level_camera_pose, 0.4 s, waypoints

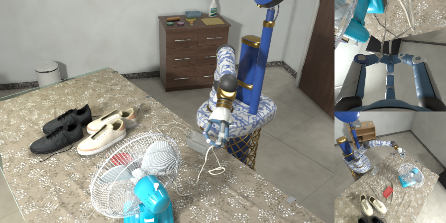R 184 782 949, -23 71 -66, 90 -11 -42, 0, tips 0 -8 134, 6 5 134, -7 4 134. Camera 1154, 0 55 83, 100 0 0
R546696487477571434590489458000t500500500i500500500m500500500

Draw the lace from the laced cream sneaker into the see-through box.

Rt500508494i490493491m510494492
